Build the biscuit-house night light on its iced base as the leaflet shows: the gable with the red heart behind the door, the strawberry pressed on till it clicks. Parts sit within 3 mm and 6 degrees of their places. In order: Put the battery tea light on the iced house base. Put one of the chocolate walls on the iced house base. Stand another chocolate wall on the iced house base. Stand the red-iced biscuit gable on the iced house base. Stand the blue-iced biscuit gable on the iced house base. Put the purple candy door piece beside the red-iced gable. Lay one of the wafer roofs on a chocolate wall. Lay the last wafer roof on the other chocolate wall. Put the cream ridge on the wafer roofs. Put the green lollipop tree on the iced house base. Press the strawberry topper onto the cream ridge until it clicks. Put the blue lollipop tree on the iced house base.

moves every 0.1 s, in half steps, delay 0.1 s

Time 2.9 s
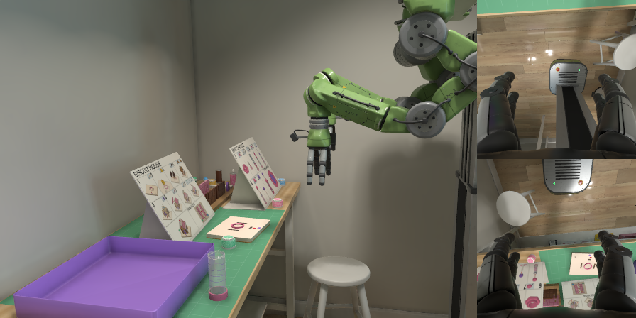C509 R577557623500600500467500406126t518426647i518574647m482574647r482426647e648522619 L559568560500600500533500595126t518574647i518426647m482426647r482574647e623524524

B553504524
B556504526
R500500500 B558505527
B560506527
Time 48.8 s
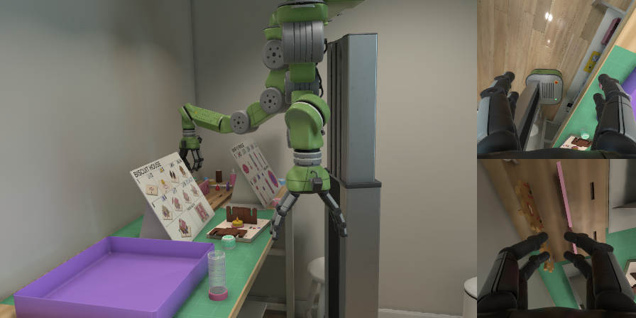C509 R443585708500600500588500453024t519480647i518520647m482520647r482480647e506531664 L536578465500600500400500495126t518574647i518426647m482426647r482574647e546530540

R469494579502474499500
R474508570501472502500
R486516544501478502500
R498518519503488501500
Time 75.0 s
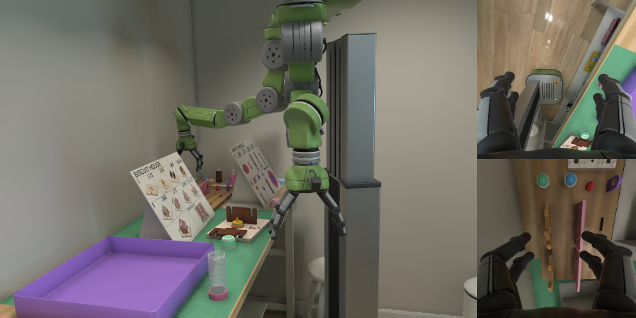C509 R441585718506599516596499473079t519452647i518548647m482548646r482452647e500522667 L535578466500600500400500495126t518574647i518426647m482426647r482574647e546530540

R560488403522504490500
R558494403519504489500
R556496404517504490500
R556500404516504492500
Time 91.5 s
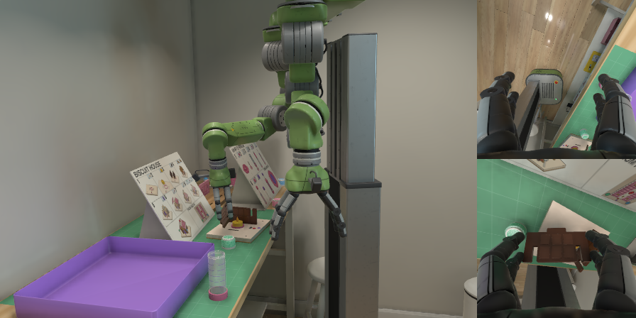C509 R484597586506598519486482597097t519442648i518554649m482566647r482434647e533526629 L536578465500600500400500495126t518574647i518426647m482426647r482574647e546530540

R506504504503462488500
R506504504504464489500
R507504505504464489500
R507506505503464488500
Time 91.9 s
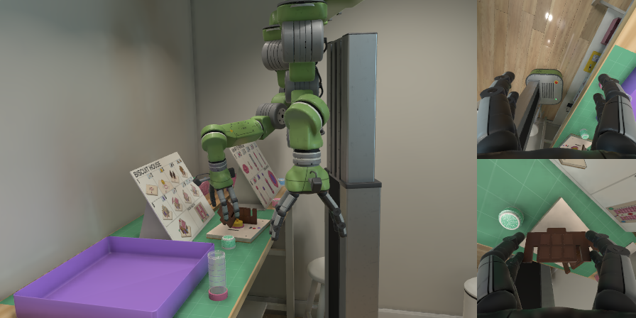C509 R485598586509597524458482589097t519442648i518554649m482566647r482434647e531524627 L536578465500600500400500495126t518574647i518426647m482426647r482574647e546530540

R507506505504464485500
R505506506504464485500
R507506505504464485500
R507506505506466484500
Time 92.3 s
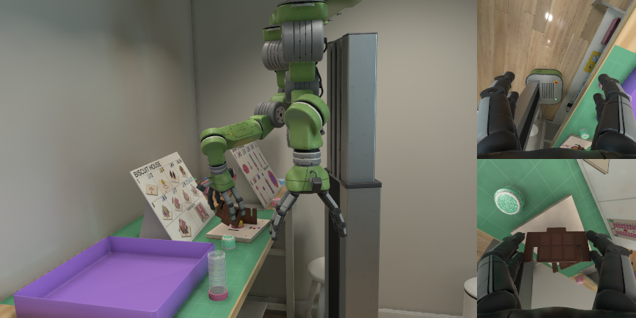C509 R486600588512595529433486573097t519442648i518554649m482566647r482434647e530523625 L536578465500600500400500495126t518574647i518426647m482426647r482574647e546530540

R508506507505466482500
R508506507505466482500
R510506506505468482500
R507506505506472484500
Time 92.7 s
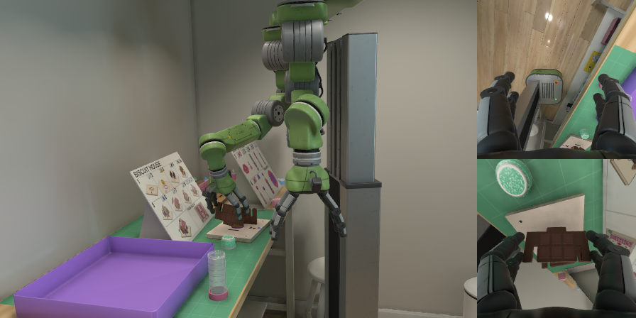C509 R488601589515592536416493553097t519442648i518554649m482566647r482434647e527521622 L536578465500600500400500495126t518574647i518426647m482426647r482574647e546530540

R504504505503480488500
R504502505501488493500
R504500503501494497500
hold
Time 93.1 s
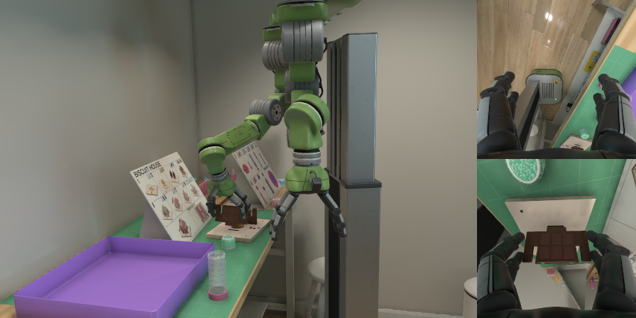C509 R489602590517589541408500539097t519442648i518554649m482566647r482434647e525520619 L536578465500600500400500495126t518574647i518426647m482426647r482574647e546530540

hold
hold
hold
R501502502502500499500
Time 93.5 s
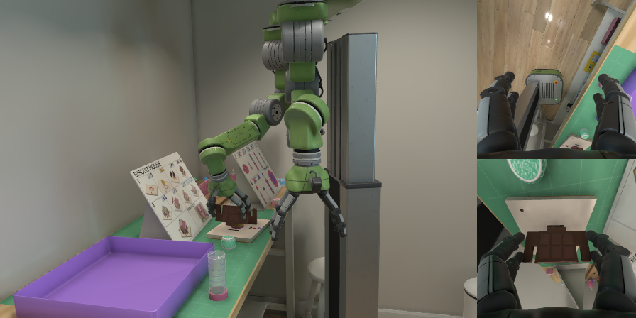C509 R489602590517589542407500538097t519442648i518554649m482566647r482434647e525520619 L536578465500600500400500495126t518574647i518426647m482426647r482574647e546530540

R501504502507500497500
R503510501514500493500e480508472
R503514501521500492500
R503516501523500491500
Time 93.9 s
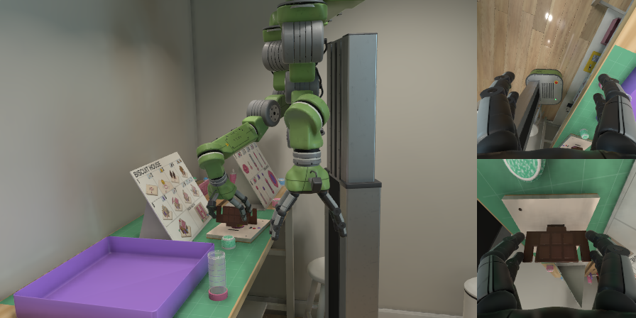C509 R489604590520585548408501538097t519442648i518554649m482566647r482434647e523521616 L536578465500600500400500495126t518574647i518426647m482426647r482574647e546530540

R502514499521500492500
R503510501514500493500
R503504501509500496500
Re501526497
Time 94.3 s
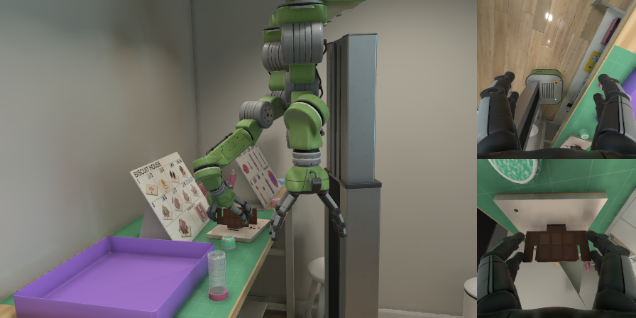C509 R490607590525576560408501538097t519442648i518554649m482566647r482434647e516521606 L535578465500600500400500495126t518574647i518426647m482426647r482574647e546531540

Re505526506
R502500504500500500500
hold
hold
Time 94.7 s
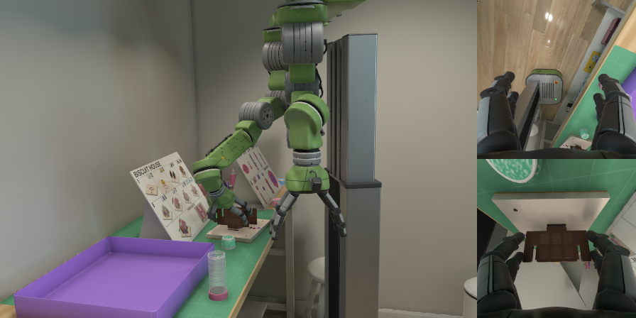C509 R490607590525575561408501538097t519442648i518554649m482566647r482434647e516522605 L536578465500600500400500495126t518574647i518426647m482426647r482574647e546531540

hold
hold
hold
R501502502
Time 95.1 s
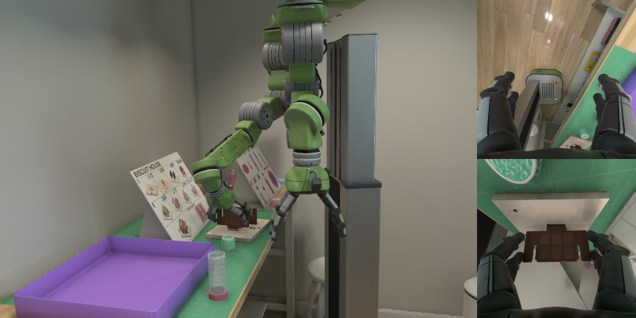C509 R490607590525575561408501538097t519442648i518554649m482566647r482434647e516522605 L535578465500600500400500495126t518574647i518426647m482426647r482574647e546531540

R500504500500502500500
R502506499
R502506499
R501506502
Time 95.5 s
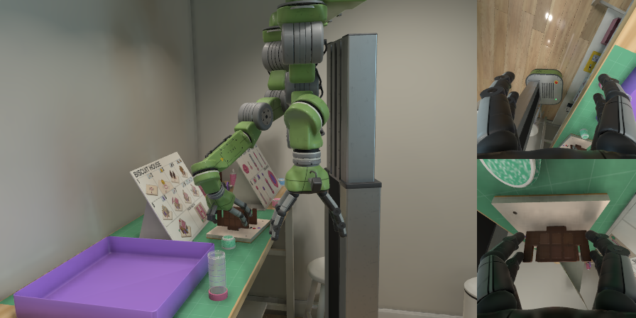C509 R490608590526575561408501539097t519442648i518554649m482566647r482434647e515523605 L536578465500600500400500495126t518574647i518426647m482426647r482574647e546531540

R501506502
hold
hold
hold
R503500505
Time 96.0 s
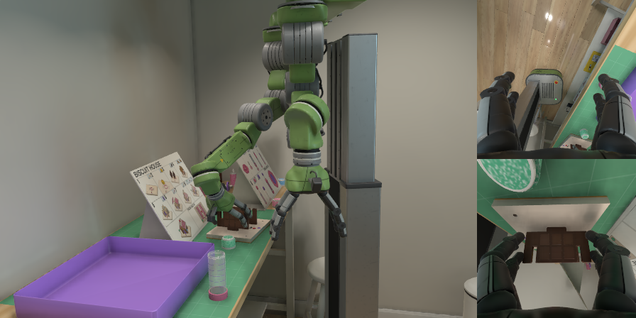C509 R489609589526575561408501539097t519442648i518554649m482566647r482434647e515523604 L536578465500600500400500495126t518574647i518426647m482426647r482574647e546531540

R503496505
Re506508508
R503500505
R503502505
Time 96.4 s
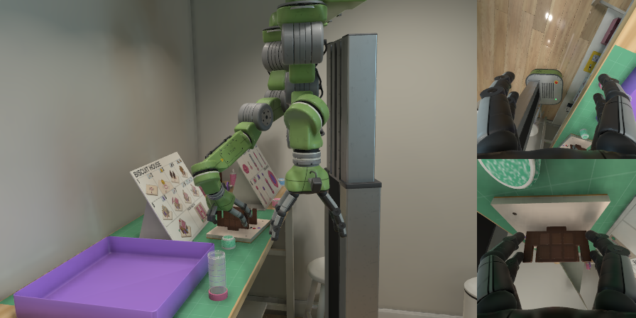C509 R490608590526575560408501539097t519442648i518554649m482566647r482434647e515524605 L535578465500600500400500495126t518574647i518426647m482426647r482574647e546531540

R504504503
R503506501
hold
hold
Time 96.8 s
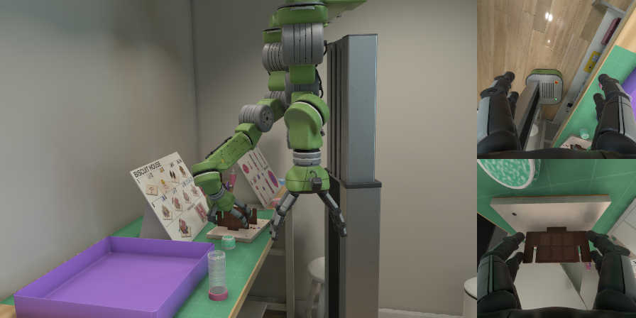C509 R490609590526575560408501539097t519442648i518554649m482566647r482435647e515524605 L536578465500600500400500495126t518574647i518426647m482426647r482574647e546531540

hold
R503500505
R503496505
hold
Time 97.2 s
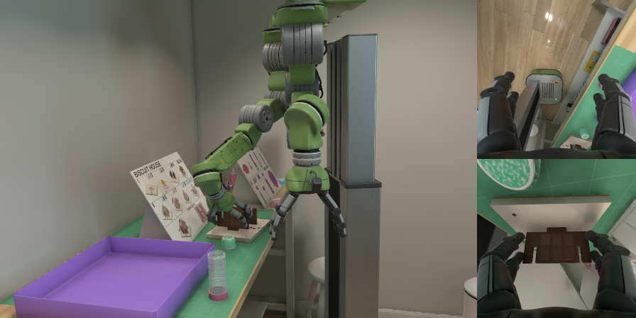C509 R490609590526575561408501539097t519442648i518554649m482566647r482435647e515524605 L536578465500600500400500495126t518574647i518426647m482426647r482574647e546531540

R504500505
R504502503
R501504502
R501504502
